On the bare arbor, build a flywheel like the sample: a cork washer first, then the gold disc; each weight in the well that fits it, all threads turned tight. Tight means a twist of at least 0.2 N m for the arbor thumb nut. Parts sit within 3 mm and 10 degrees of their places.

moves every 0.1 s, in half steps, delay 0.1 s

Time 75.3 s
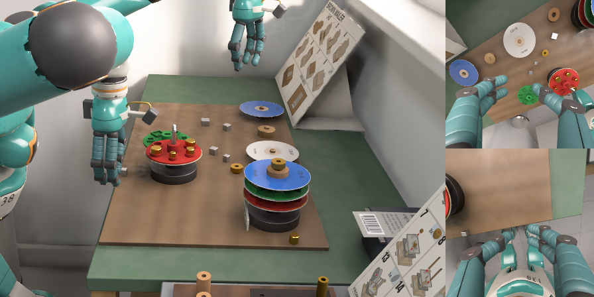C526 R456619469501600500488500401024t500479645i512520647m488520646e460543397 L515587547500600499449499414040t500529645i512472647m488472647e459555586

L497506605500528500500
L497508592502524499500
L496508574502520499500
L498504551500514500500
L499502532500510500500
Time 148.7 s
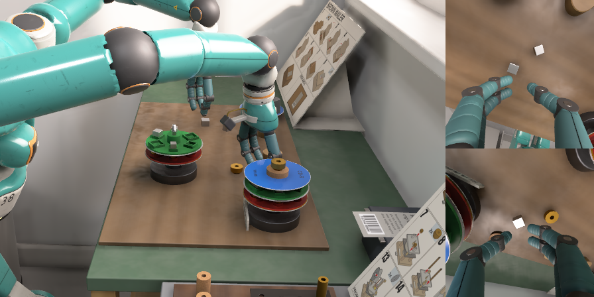C526 R525628503512598513447495584026t500478646i512521647m488521646e467560442 L492628577500600500543500410024t500521646i512480646m488480646e426562611

hold
hold
hold
L500500500
hold
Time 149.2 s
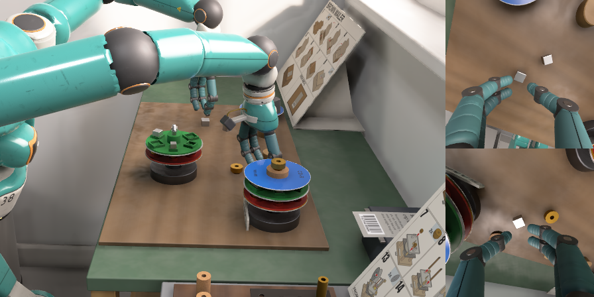C526 R525628503512598513447495584026t500478646i512521647m488521646e467560442 L493629580500600500544500410024t500521646i512480646m488480646e426562611

R500504500
R500508500502500501500
R500514500
R500518500
R500528500
R500536500
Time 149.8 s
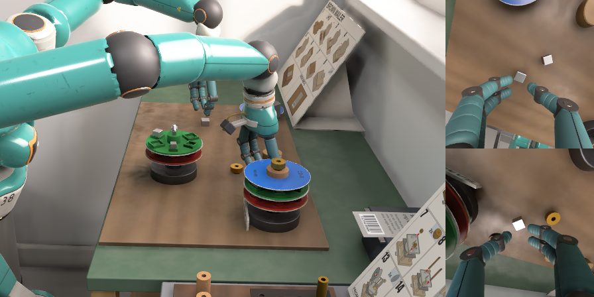C526 R525631503511598514447494584026t500478646i512521647m488521646e468562441 L493629580500600500544500410024t500521646i512480646m488480646e426562611

R500530500
R500516500
R500506500
hold
hold
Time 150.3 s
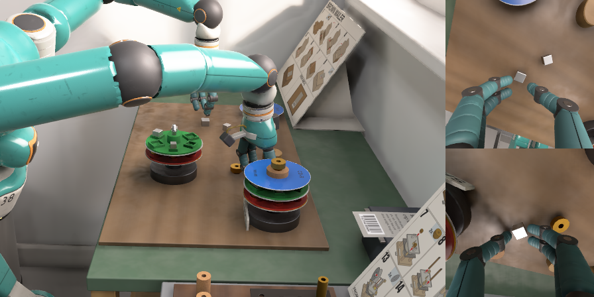C526 R525637503511598514447494584026t500478646i512521647m488521646e468565441 L493629580500600500544500410024t500521646i512480646m488480646e426562611

Rt500505500i500496500m500497500
Ri500495500m500496500
Rt500505500i500495500
Rt500504500i500495500m500496500
Rt500503500m500496500
Rt500501499i500499499m500501500
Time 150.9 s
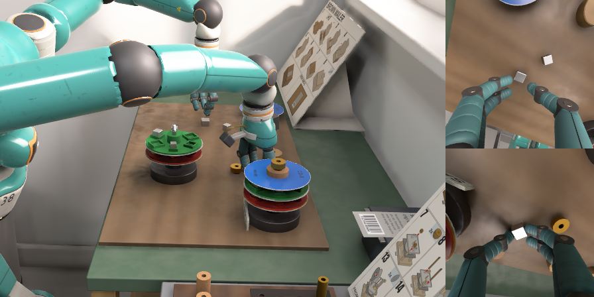C526 R525637503511598514447494584016t500483646i512516647m488517646e468565441 L493629580500600500544500410024t500521646i512480646m488480646e426562611

Rt500504498i500497498m500499499
Rt500505498i500496498m500499499
hold
R500488500
R498472501i500495499
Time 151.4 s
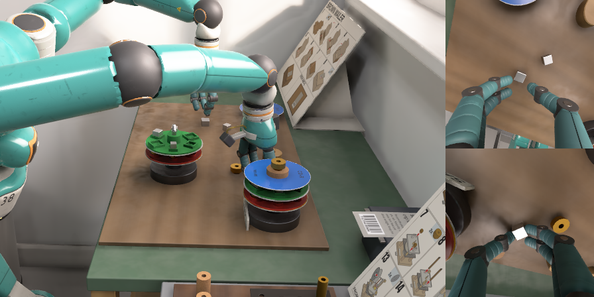C526 R525637503511598514447494584014t500485645i512516646m488515645e468565441 L493629580500600500544500410024t500521646i512480646m488480646e426562611

R498450501
R494438502500502500500m500499500
R479442508500506500500
R458454514501512502500e484444494
R436458523501518502500e479436492
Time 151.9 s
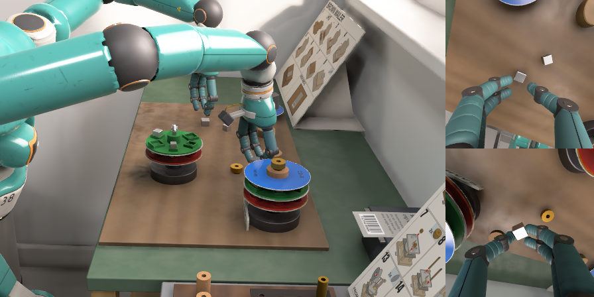C526 R521623504511598514449494586013t500485645i512517647m488514645e466554440 L493629580500600500544500410024t500521646i512480646m488480646e426562611

R421458529502524501500
R411462532503526503500
R411466532503526503500 L500498500
R419472529502524501500
R431478526502520501500
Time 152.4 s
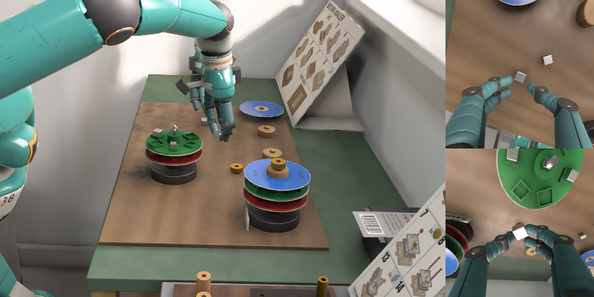C526 R500613513513598514469491595013t500485645i512517647m488514645e458538440 L493629580500600500544500410024t500521646i512480646m488480646e426562611

R447492519501516502500
R464504512501510502500
R481514506501506502500
R492518502
hold
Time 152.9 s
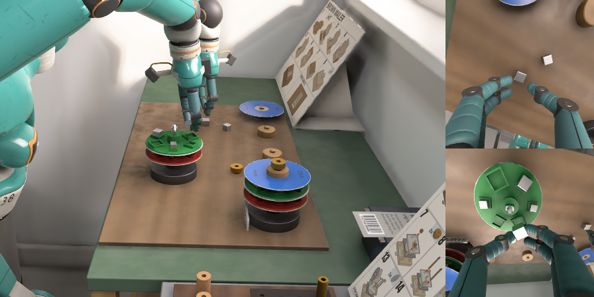C526 R489613516514598513480490597013t500485645i512517647m488514645e455534442 L493629580500600500544500410024t500521646i512480646m488480646e426562611

R500504500
Ri500494498
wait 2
R502502499499500502500
R502506501
R501508502499500502500
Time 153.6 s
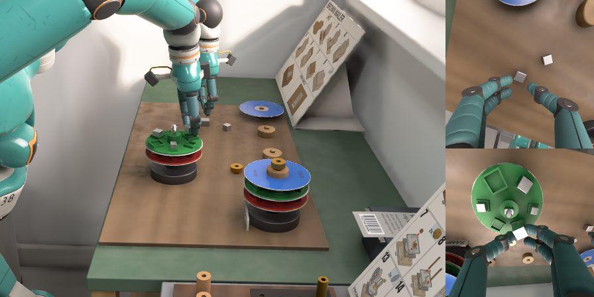C526 R489614516513598513480490597013t500485645i512516647m488514645e455535442 L493629580500600500544500410024t500521646i512480646m488480646e426562611

R498506501
R498506501
R500506500
R500506500
R500506500
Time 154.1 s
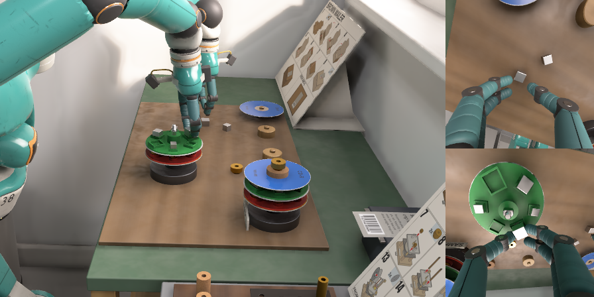C526 R489616517512598512480490597013t500485645i512516647m488514645e456536443 L493629580500600500544500410024t500521646i512480646m488480646e426562611

hold
hold
hold
Rt500502500i500497499 L500510500t500501500i500499500m500499500
R500500500500498500500t500499500i500499500 L500522500
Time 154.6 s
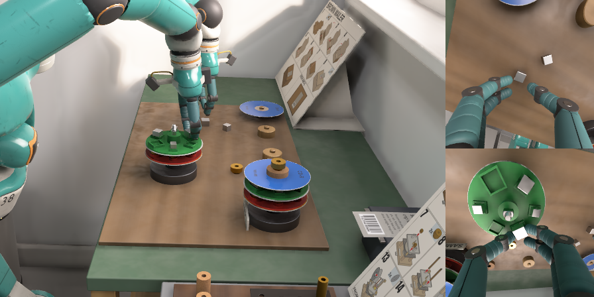C526 R489617517512598512480490597013t500485645i512516647m488514645e456536443 L493629580500600500544500410024t500521646i512480646m488480646e426562611

Rt500499500i500502500m500502500 L499532498
R500500500500500500500t500497500i500503500m500503500 L499534498
R500498500i500503500 L500528500499500498500
R499494498 L501520502
R500484500t500498500m500502501 L501510502
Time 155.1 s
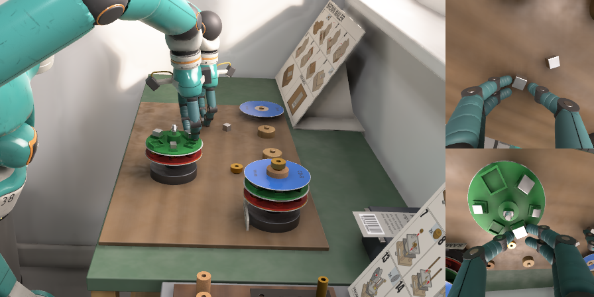C526 R489617517512598513480490597019t500482646i512519647m488516645e456536443 L493637579501600500544499410025t500522646i512479646m488479646e427563611

R500472500t500498500m500502501
R500462500m500502501
R500462500
R500476500
Ri500500499m500501500
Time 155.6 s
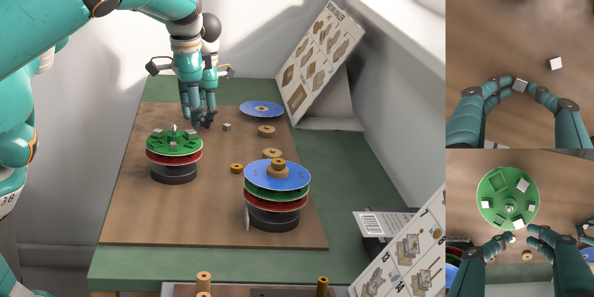C526 R489609517512598513480490597022t500480646i512520647m488518646e454533442 L493637580501600500544499410025t500522646i512479646m488479646e427563611

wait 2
Lt500495500i500504500m500505500
hold
Lt500495500i500504500
Lt500496500i500505500m500505500
Lt500498500i500501500m500501500
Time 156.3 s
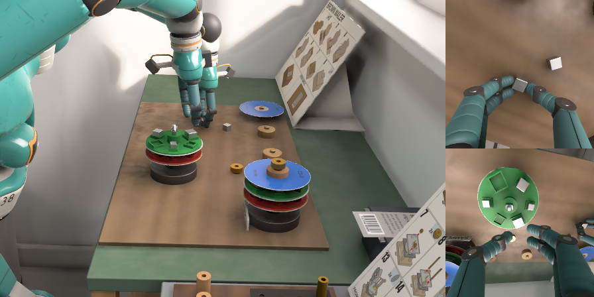C526 R489609516512598513480490597023t500480646i512520646m488519646e454533442 L493637580501600500544499410017t500517646i512483646m488483646e427563611

Lt500496498i500503499m500503499
R505498495 L500494500t500495498
R513498486498500501500 L500480500t500494498i500505499m500503499
R523496471497500503500 L498464494t500496499
R535492455495500505500 L496454487500498500500i500506498
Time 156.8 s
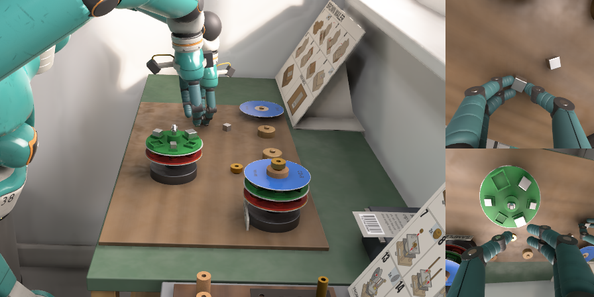C526 R490608515512599512480491597023t500480646i512520646m488519646e455533441 L493635580501600500544499410013t500515645i512483647m488487646e426563611

R547490439495500505500 L491454469502494499500
R554490428493500506500 L484462444502490501500m500501500
R558490425493498506500 L477468421501486502500
R560494425493498506500 L473470412501482502500e528492488
R560498425493498504500 L472468408502480501500
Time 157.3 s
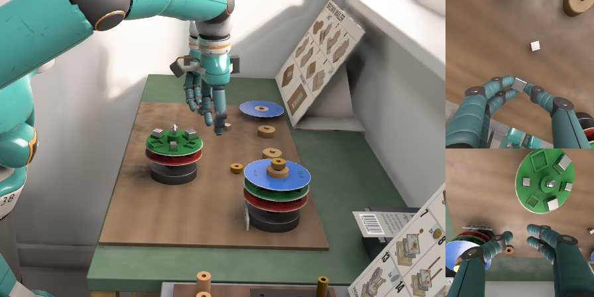C526 R503606499507600507480494598023t500480646i512520646m488519646e459536432 L490625568500600500550500414011t500515645i512483647m488488645e428562610

R556502426493500504500 L471466406502482499500
R548504436493500506500 L471468404500482500500
R541502449495500504500 L473466406501480502500
R531502462495500504500 L473466406501480502500e561488460
R519500474 L471466406501480502500e561484453
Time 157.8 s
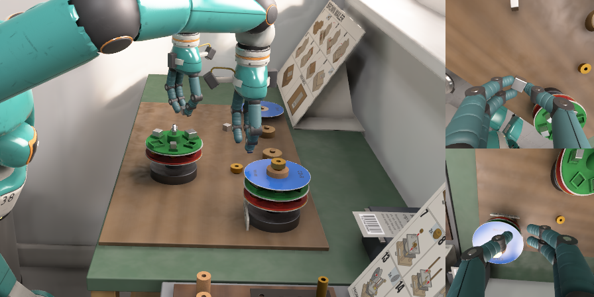C526 R516606480502600502479499598023t500480646i512520646m488519646e463542427 L482616543500600502565502424011t500515645i512483647m488489645e440560604

R511502487 L471466406501480502500e562480447
R505500495 L473468406501482502500e563480438
L474478408501482502500e560480433
L474494410500482500500
L476512424500484500500
